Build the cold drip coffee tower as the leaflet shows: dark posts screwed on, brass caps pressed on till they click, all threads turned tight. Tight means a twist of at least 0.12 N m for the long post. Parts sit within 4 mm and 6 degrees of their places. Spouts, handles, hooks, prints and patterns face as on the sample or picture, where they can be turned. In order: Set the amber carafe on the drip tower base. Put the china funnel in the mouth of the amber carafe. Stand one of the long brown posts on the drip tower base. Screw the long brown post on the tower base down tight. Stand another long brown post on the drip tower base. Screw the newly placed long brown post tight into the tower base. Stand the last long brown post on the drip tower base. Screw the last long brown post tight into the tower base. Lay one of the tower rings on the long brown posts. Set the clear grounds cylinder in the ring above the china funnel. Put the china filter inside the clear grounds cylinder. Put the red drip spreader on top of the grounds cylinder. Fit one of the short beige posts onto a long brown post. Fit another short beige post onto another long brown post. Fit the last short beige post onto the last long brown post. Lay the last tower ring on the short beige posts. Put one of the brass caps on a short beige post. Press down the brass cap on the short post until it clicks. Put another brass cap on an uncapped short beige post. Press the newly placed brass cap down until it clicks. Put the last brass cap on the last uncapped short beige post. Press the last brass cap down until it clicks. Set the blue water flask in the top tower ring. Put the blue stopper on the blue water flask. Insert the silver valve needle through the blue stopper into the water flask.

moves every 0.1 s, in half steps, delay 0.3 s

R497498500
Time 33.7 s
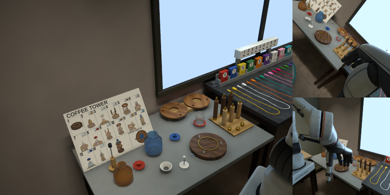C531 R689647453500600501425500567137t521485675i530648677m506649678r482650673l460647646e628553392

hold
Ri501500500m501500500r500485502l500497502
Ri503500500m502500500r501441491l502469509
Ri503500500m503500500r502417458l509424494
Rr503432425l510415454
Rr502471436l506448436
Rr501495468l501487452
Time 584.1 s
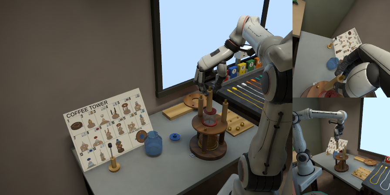C531 R560638485501600501400501504015t521549676i534584678m508584677r485561580l469559572e583576386

R500516500
R501502499
hold
hold
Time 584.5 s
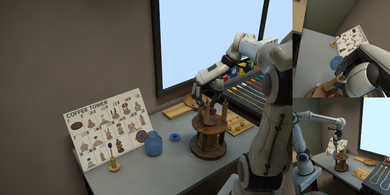C531 R558652483500600500400500504015t521549676i534584678m508584677r485561580l469559572e583576385

R499510501497500503500
R499522504494500506500
R500524503
R501518501499500501500
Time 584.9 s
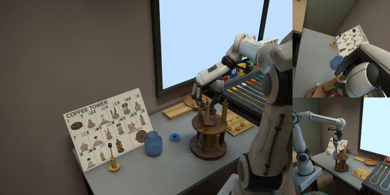C531 R558652483500600501400500504015t521549676i534584678m508584677r485561580l469559572e583576385

R500510500
hold
hold
hold
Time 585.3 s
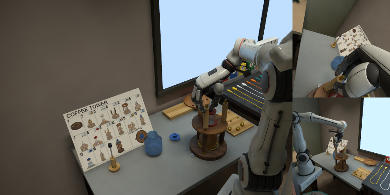C531 R558657484497600498400497504015t521549676i534584678m508584677r485561580l469559572e583576388

Rt503519494i498487495
R499500499
R499504499
R500506500
R500508500
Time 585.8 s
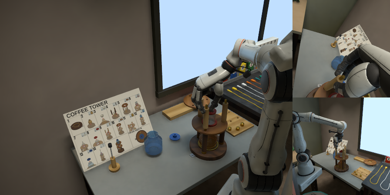C531 R558657484497600498400497504015t521549676i534584678m508584677r485561580l469559572e583576388

R500510500
R500510500
R500510500
R500510500
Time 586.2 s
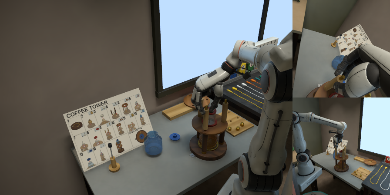C531 R558659484497600498400497504014t522549676i534584678m508584677r485561580l469559572e583576389

R500512500
R501514499
R501516499
R501516499499500501500
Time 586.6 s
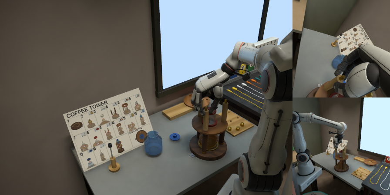C531 R558660484497600498400497504014t521549676i534584678m508584677r485561580l469559572e583576389

R500516500
R500514500
Ri497488496m500493498
R500498500
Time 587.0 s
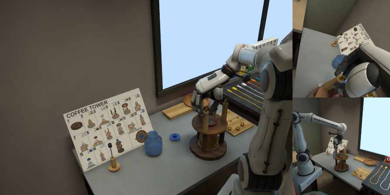C531 R558662484497600497400497504014t522548676i534584678m508584677r485561580l469559572e583576390

R500498500
hold
hold
hold
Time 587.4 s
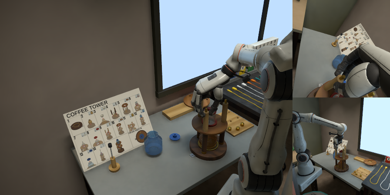C531 R558662484497600497400497504014t522548676i534584678m508584677r485561580l469559572e583576390

hold
R503500497
hold
R501500496
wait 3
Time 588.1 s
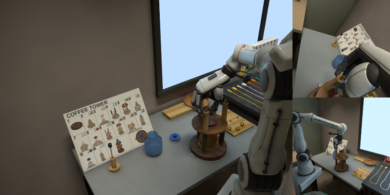C531 R558662484497600497400497504014t522548676i534584678m508584677r485561580l469559572e583576390

Rt501510497i499494498m500496499
Rt499500500i500499500m500499500
Rt500499500i500501500m500501500
Rt500499500i500502500m500502500
Rt500499500i500502500m500502500
Rt500498500i500503500m500503500
R500500500t500494500i499506500m500507500r500499502l501498504
Rm501506500r500497509l500498504
Ri500504500r500499507l501497508
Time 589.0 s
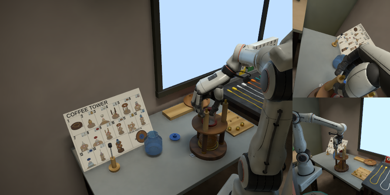C531 R558662483497600497400497504020t521546676i534586678m508586678r485561580l469559572e583576389

Rr500499503l500499505
Ri500501500r500500503l501500503
Rl501500502
Rr500500503l501500502
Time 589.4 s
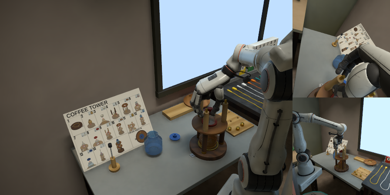C531 R558662483497600497400497504031t521540676i534592678m509593678r485558587l469557577e583576390

Rr500500503l500500502
Rr500500503l500500502
R500488500l501500502
R500466500r500499502
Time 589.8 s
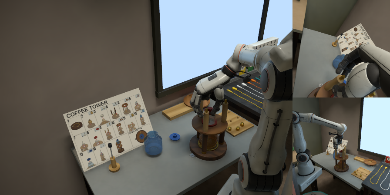C531 R558662483497600497400497504032t521540676i534593678m509593678r486558590l469556582e583576390

R500448500l501499501
R500442500
R500454500
R500478500
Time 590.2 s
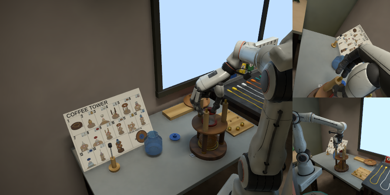C531 R558658483497600497400497504032t521540676i534593678m509593678r486558593l470556584e583576389

hold
hold
hold
hold
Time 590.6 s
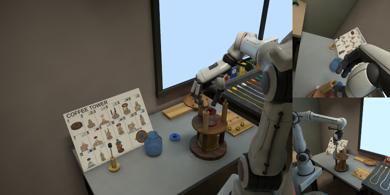C531 R558650483497600498400497504032t521540676i534593678m509593678r486557594l470555584e583576387

Rt500498501i500503501
Rt500487503i499516504m499491495
Rt500468503i497535503m498471466
Rt501459500i492542499m500469442
Rt501461496i493535495m501483447
Rt500475496i491520495m502500468
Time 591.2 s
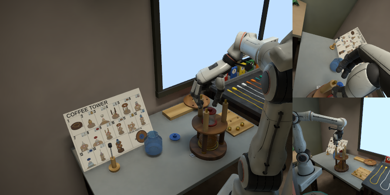C531 R558650483497600497400497504043t521531679i533605681m508586673r486557594l470555584e583576387

Ri495508497m501501486
Rm500500493
Rm500500497
hold
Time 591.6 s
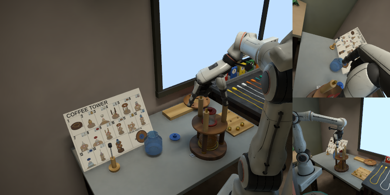C531 R558650483497600497400497504098t522486676i523647677m509562610r486557594l470555584e583576387

R503496511t500505502i500495502
R507490532t500511502i500489502
R513484558500502500500t500511501i500490501
R517484576500504500500t500511500i500490500
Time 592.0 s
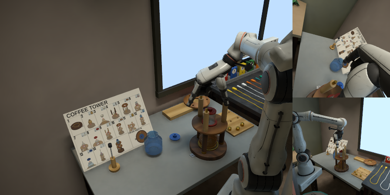C531 R558650484497600497400497504100t521485675i522648676m509562606r486557594l470555584e583576387

R520486588501506501500i499489500
R520488596503510503500i500488500
R520492596503514503500t500503498i500488500
R520498599503514503500t500509500i500489500
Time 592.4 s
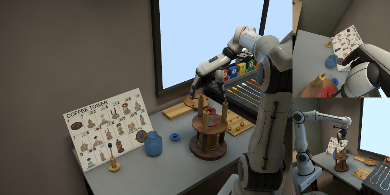C531 R561647497497600497400497505077t522500679i522634678m509562606r486557594l470555584e584576398

R522508597504514501500t500512500i500495500
R522518597504514501500t500512500i500495500
R520526593504514501500t500510500i500496500
R520534593506514503500t500503500i500493500m500500499r500500499l500500499
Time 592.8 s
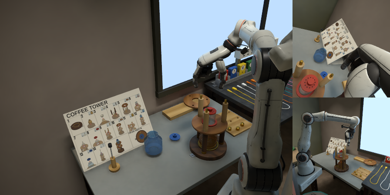C531 R566646519494600497401495514062t522507677i521618678m509562606r486557594l470555584e587578417

R520542588506514503500i500499500r501500500l501500500
R519548583506514503500t500501500i500498500r500500501l501500500
R517556582506514503500t500503500i500502500r500500501l500500501
R516558578507514501500m500500501
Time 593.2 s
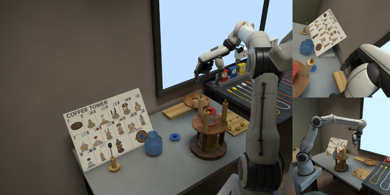C531 R570652539492600498403493524049t522517677i522612678m509562605r486557593l470555584e590585434

R516564575507514501500
R516568572506514503500
R517570571506514503500
R517572568506514500500
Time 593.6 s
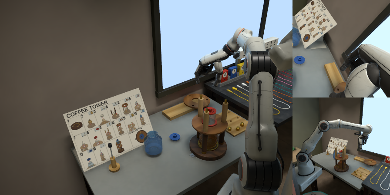C531 R574665557491600501406491533048t522519677i521614678m509562605r486557594l470555585e594593448

R516572566506514500500
R514570565507514501500
R514572568507514501500
R514572571506514503500
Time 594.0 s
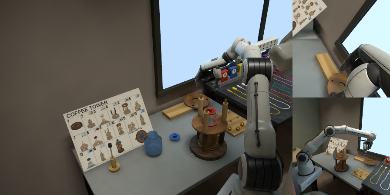C531 R577681573490599502410490542048t522519677i521614678m509562606r486557594l470555585e596605460

R513568564506510503500
R512566551506506500500
R507562535
R503552517
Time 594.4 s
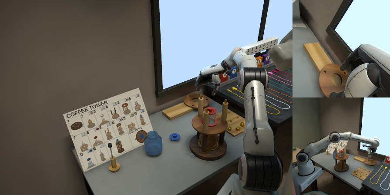C531 R580696588488599505415487550048t522519677i521614678m509562606r486557594l470555585e599620471

R500536503503502500500
R499512499
hold
hold
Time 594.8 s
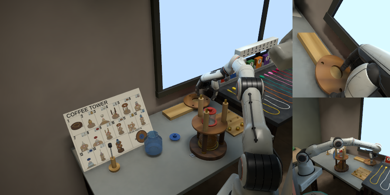C531 R582710595488599506415487552048t522519677i521614678m509562606r486557594l470555585e600634478

hold
hold
hold
R501496499
hold
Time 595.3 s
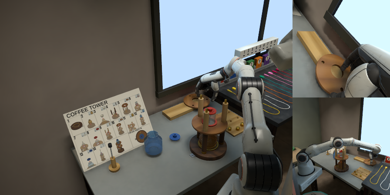C531 R582711595488599507416486552048t522519677i521614678m509562606r486557594l470555585e600633478

R501496496
hold
R500496497
hold
R499502496
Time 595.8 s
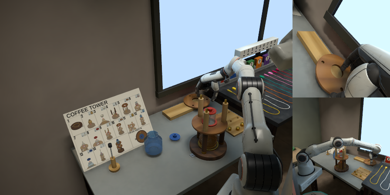C531 R582710595488599507416486552048t522519677i521614678m509562606r486557594l470555585e600633478

R500506494
R500506494
R500506494501500501500
R500508494
R501508496
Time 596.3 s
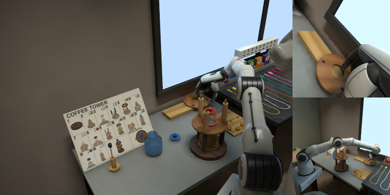C531 R582711594488599507416486552048t522519677i521614678m509562606r486557594l470555585e600633477

R501508496
R500508497
R500508497
R500506497
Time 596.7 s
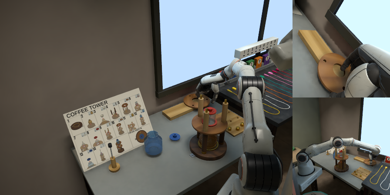C531 R582713594488599508416486552048t522519677i521614678m509562606r486557594l470555585e600632477

R500506497
R500506497
R500508497
R500508497
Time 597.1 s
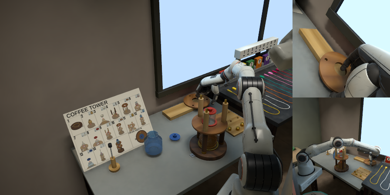C531 R582715594488599507416486552048t522519677i521614678m509562606r486557594l470555585e601633477

R500508497
R499508499
R499508499
R500508497
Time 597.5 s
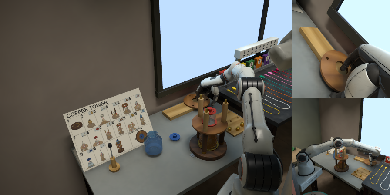C531 R582718594488599507416486552048t522519677i521614678m509562606r486557594l470555585e601634478

R500506497
R500498497
hold
hold
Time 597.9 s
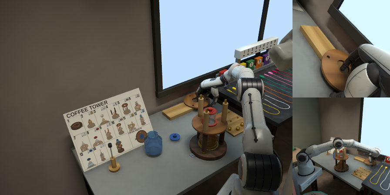C531 R582720594488599508416486552048t522519677i521614678m509562606r486557594l470555585e601635478

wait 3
Rt500502500i500498500
R501496499t500505500i500495500
hold
Rt500504500i500495500
Rt500504500i500495500
Rt500504500i500495500
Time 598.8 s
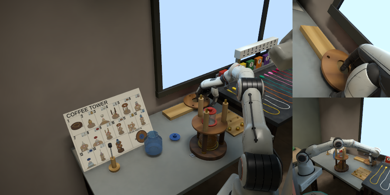C531 R582720594488599508416486552045t522521677i521612678m509562606r486557594l470555585e601635478

Rt500504500i500495500
Rt500505500i500495500
Rt500505500i500494500
Rt500505500i500494500
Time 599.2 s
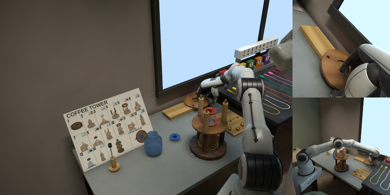C531 R582719594488599508416485552037t522526677i521607678m509562606r486557594l470555585e601635478

Rt500501500i500498500
Rt500506499i501492499m500500498r500500498l501500498
Rt501513497i502486497m500499495r500500496l501501496
Rt501518496i502481496r500500496
Rm500500495r500500496l501501496
Rt501517496i502481496m500500495r500500496l501501496
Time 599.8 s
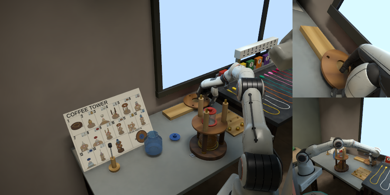C531 R582719594487599508416485552031t522531677i521604679m509562605r486557594l470555585e601635478

Rr500500496
Rm500500496r500501496l500501497
Rm500500496r500501496l500501497
hold
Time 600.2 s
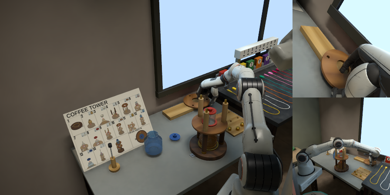C531 R582719594487599508416485552029t522532676i521603678m509562598r486557588l470557579e601635478

Rm500500496r499501496l500501497
hold
Rm500501497r499502498l500501498
hold
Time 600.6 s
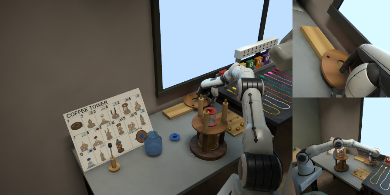C531 R582719594487599508416485552029t522532676i522603678m509562593r486558583l470558575e601635478

Rm500502499r500502499
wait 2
R500474497
R500446494
R501418479
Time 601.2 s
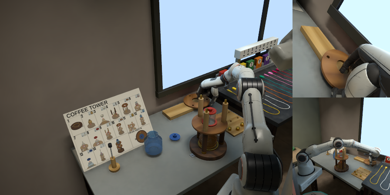C531 R582719594487599508416485552030t522532676i522603678m509564589r486560580l469559573e601635478

R504412459
R504410442
R503410432
R501408428
